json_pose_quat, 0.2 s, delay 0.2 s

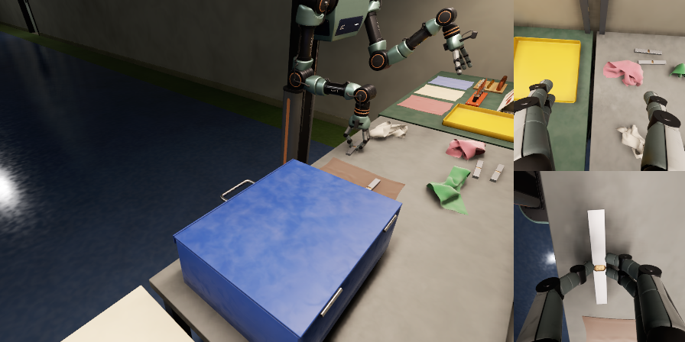R 345 -222 836, 0 -1 -100, 99 10 0, 14, tips 0 -16 144, 12 16 146, -12 16 146. L 586 218 1132, 54 0 -84, 0 -100 0, 126, tips 0 75 145, 12 -74 147, -12 -74 147. Base. Camera 811 -1410 1458, -56 63 -54, 75 66 0
{"right": {"position": [0.345, -0.222, 0.836], "rotation": [0.002, 0.671, 0.742, -0.002], "gripper": 0.014, "thumb": [0.000, -0.016, 0.144], "index": [0.012, 0.016, 0.146], "middle": [-0.012, 0.016, 0.146]}, "left": {"position": [0.586, 0.218, 1.132], "rotation": [0.000, 0.959, 0.002, 0.283], "gripper": 0.126, "thumb": [0.000, 0.075, 0.145], "index": [0.012, -0.074, 0.147], "middle": [-0.012, -0.074, 0.147]}, "base": [0.000, 0.000, 0.000]}

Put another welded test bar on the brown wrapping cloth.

{"right": {"position": [0.353, -0.234, 0.861], "rotation": [0.002, 0.671, 0.742, 0.002], "gripper": 0.000, "thumb": [0.000, 0.006, 0.133], "index": [0.012, -0.004, 0.137], "middle": [-0.012, -0.004, 0.138]}, "left": {"position": [0.586, 0.219, 1.132]}}
